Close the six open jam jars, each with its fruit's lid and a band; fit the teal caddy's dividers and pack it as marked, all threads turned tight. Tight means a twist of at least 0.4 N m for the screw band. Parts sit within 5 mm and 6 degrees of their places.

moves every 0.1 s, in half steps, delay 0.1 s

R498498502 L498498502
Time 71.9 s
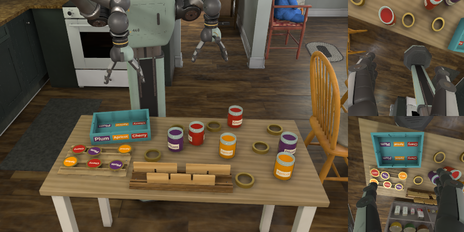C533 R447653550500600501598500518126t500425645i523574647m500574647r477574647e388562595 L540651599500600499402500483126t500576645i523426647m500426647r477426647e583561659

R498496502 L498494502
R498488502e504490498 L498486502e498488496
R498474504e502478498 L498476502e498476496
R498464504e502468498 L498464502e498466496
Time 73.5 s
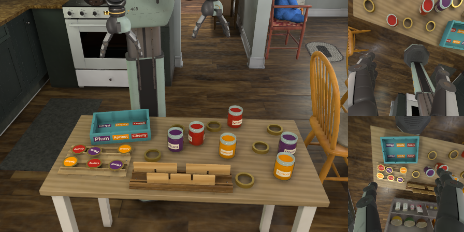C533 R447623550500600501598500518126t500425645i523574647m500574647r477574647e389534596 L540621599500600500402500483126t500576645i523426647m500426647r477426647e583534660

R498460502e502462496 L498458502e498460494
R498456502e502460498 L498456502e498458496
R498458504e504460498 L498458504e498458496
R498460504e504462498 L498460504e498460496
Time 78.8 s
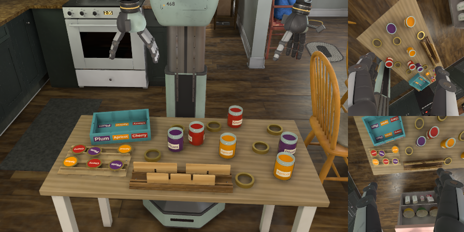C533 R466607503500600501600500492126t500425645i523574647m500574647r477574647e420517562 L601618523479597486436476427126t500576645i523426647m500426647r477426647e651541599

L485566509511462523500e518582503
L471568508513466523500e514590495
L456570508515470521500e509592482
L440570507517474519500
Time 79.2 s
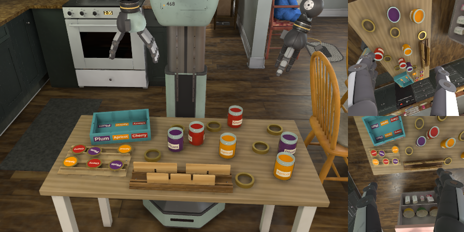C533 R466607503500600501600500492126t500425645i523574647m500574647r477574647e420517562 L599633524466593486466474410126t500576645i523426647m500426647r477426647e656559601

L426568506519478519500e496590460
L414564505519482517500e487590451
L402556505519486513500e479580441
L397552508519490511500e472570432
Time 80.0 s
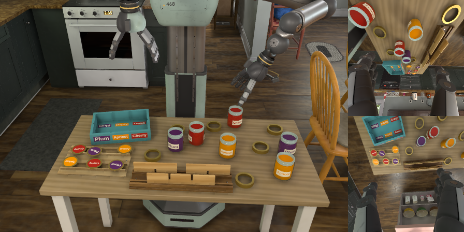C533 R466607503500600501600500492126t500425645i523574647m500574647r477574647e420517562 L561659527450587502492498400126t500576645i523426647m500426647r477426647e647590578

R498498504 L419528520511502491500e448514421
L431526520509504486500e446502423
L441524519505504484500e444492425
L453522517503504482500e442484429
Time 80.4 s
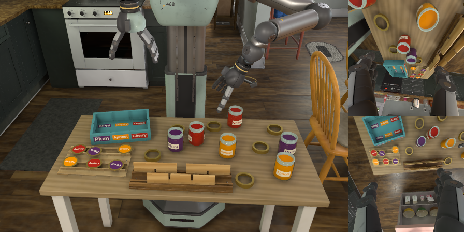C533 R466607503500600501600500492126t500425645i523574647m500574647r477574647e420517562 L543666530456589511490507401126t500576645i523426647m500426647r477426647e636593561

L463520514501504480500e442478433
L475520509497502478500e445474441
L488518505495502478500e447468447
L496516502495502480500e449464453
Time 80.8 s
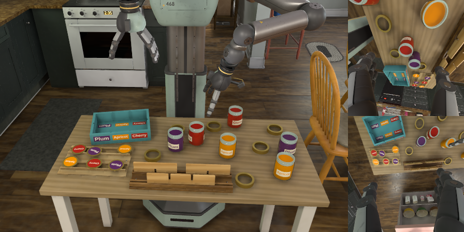C533 R466607503500600501600500492126t500425645i523574647m500574647r477574647e420517562 L535671533470595513489510401126t500576645i523426647m500426647r477426647e624589547

L502514498493502480500e452464459
L508510496491502479500e456466466
L512508493491500481500e462468472
L513506491493500484500e463472476
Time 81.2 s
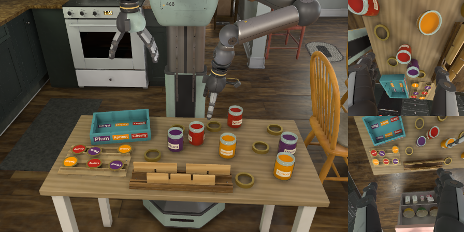C533 R466607503500600501600500492126t500425645i523574647m500574647r477574647e420516562 L536675532485599508489506401126t500576645i523426647m500426647r477426647e614581538

L513504491493500486500e469472480
L513502491493500488500e475474485
L512500493493500490500e481482489
L508500494494500492500e484488491
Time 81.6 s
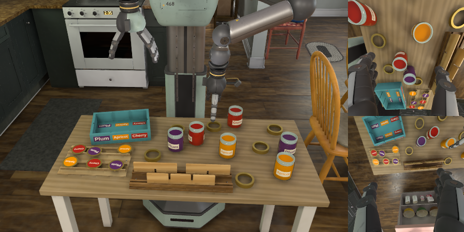C533 R466607503500600501600500492126t500425645i523574647m500574647r477574647e420516562 L539676529496600503490502401126t500576645i523426647m500426647r477426647e608575534

L506500496e486488493
Le494496498
hold
hold
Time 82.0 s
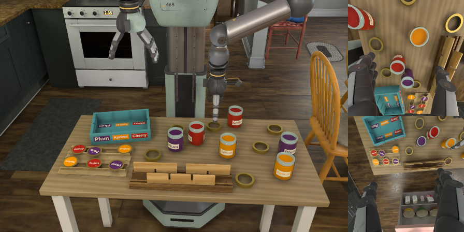C533 R465607503500600501600500492126t500425645i523574647m500574647r477574647e420517562 L540676528500600500490500401126t500576645i523426647m500426647r477426647e606573533

hold
hold
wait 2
L500496506
hold
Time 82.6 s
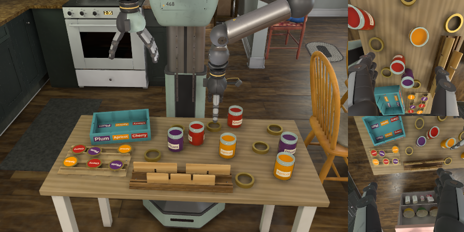C533 R465607503500600501600500492126t500425645i523574647m500574647r477574647e420517562 L540676528500600500490500401126t500576645i523426647m500426647r477426647e606573533

hold
hold
R494512502500510500500t500503500i500497500m500497500r500497500 L488504501500486498500t500496500i500504500m500504500r500504500
R486530499498524500500t500507500i500493500m500493500r500493500 L474510503500470498500t500493500i500507500m500507500r500507500
R474556495498542500500t500510500i500491500m500491500r500491500 L458518502498452500500t500490500i500510500m500510500r500510500
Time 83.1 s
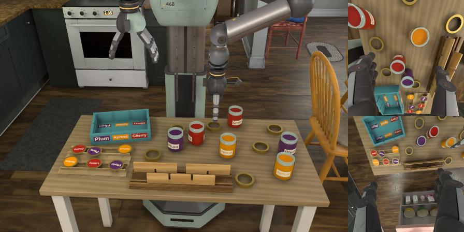C533 R465608503500600501599500489126t500425645i523573647m500573647r477573647e420517561 L539676529500600500494500400126t500575645i523427647m500427647r477427647e605573532

R464576490498556500500t500510500i500490500m500490500r500490500 L444524499498436500500t500490500i500510500m500510500r500510500
R461588490498566498500t500509500i500490500m500490500r500490500 L438528501500430498500t500491500i500510500m500510500r500510500
R461590490498568498500t500507500i500489500m500489500r500489500e471558478 L438528501500428500500t500492500i500510500m500510500r500510500e435528484
R462592492498568500500t500506499i500489499m500489499r500489499e477558481 L438526503498426500500t500494500i500511500m500511500r500511500e433510484
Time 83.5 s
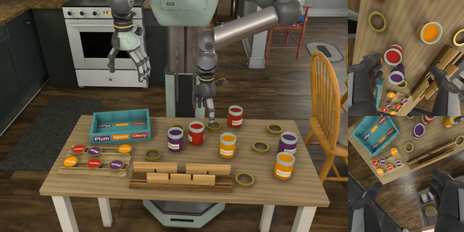C533 R459624501500600500587500451106t500437646i523561647m500561647r477561647e413528557 L529681528501600500537500407106t500563645i523440647m500440647r477440647e594580529

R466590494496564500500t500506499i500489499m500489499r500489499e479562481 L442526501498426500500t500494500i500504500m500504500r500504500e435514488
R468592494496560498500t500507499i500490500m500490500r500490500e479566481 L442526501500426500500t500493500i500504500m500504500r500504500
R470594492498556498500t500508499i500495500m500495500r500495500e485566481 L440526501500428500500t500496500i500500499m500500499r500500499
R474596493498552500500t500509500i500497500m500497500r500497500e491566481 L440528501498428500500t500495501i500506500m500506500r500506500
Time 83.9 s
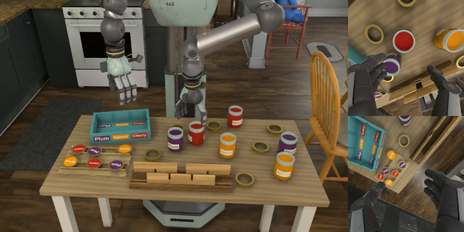C533 R450645499500600499554499416086t500444645i523548646m500548646r477548646e408541554 L515688528501600501581500441091t500556646i523448647m500448647r477448647e580584527

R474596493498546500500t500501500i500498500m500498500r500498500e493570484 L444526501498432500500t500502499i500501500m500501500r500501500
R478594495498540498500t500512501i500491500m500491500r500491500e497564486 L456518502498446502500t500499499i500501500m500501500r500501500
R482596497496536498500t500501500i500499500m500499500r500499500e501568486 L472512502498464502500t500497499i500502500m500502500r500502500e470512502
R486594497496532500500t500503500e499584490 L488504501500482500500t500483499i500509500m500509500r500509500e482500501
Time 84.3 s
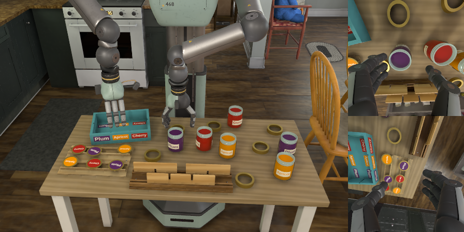C533 R444667497500600498521498402076t500450645i523543646m500543646r477543646e406555550 L503694528501600501599499486086t500555645i523451647m500451647r477451647e569592528

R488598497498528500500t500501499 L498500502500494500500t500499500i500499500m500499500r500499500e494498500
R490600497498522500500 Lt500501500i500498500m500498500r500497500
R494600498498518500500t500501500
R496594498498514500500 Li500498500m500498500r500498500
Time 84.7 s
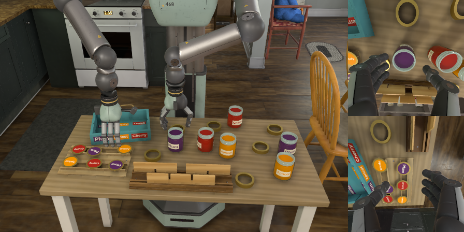C533 R441689496500600497499497400072t500454645i523543646m500543646r477543646e407572548 L501694528501600501600499494078t500549645i523453647m500453647r477453647e566592528

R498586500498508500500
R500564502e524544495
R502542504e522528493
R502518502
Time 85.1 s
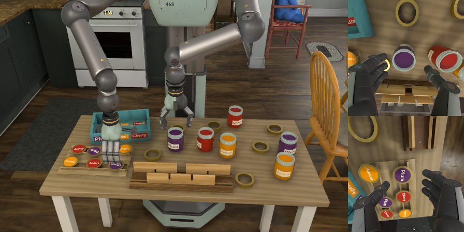C533 R440708496500600497492497400072t500454645i523544646m500544646r477544646e411585547 L501694528501600501600499494082t500551645i523451647m500451647r477451647e566592528

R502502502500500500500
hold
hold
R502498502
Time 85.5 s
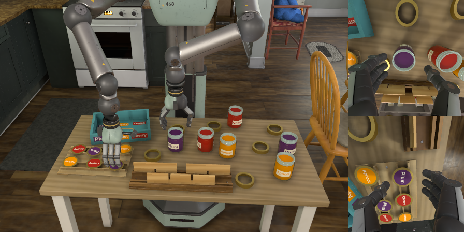C533 R440710495500600496492496400072t500454645i523544646m500544646r477544646e412587547 L501694528501600501600499494082t500551645i523451647m500451647r477451647e566592528

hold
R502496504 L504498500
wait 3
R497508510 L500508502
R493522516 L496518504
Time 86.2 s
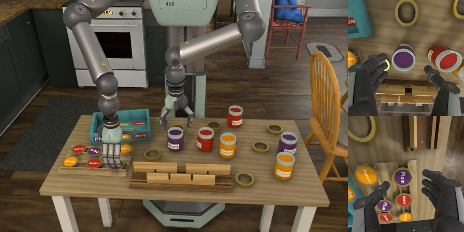C533 R440710496500600496492496400072t500454645i523544646m500544646r477544646e412586547 L501694528501600501600499494082t500551645i523451647m500451647r477451647e567592528

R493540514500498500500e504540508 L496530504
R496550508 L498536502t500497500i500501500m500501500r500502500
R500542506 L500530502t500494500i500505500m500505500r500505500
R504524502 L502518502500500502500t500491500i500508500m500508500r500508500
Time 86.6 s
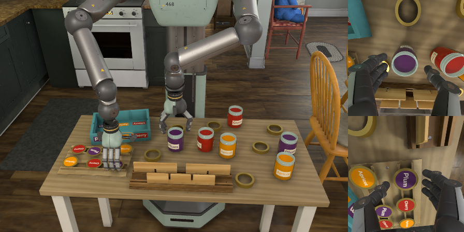C533 R438718498500600497493497400072t500454645i523544646m500544646r477544646e412593548 L500701528501600501600499494082t500551645i523451647m500451647r477451647e565596529

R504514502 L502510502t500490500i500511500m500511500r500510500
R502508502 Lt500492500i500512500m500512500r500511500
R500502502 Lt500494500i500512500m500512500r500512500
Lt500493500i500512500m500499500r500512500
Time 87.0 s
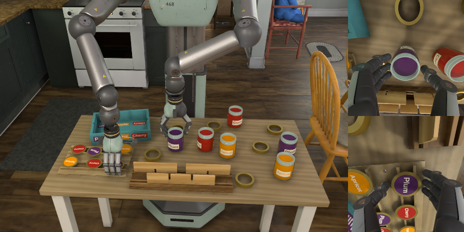C533 R439722498500600497493497400072t500454645i523544646m500544646r477544646e414596548 L500703528500600501600500494063t500541645i523462647m500460647r477461647e564598529

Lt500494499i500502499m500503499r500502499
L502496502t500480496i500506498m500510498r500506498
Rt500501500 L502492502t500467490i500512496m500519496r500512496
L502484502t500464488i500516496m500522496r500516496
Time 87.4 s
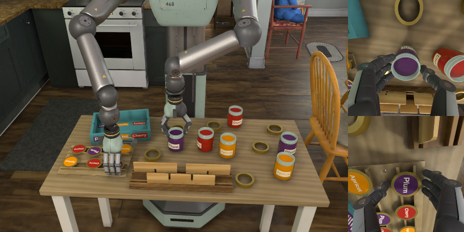C533 R439722498500600497493497400072t500454645i523544646m500544646r477544646e415597548 L500703528500600501600500494059t500539645i523469646m500462647r477468646e565598529

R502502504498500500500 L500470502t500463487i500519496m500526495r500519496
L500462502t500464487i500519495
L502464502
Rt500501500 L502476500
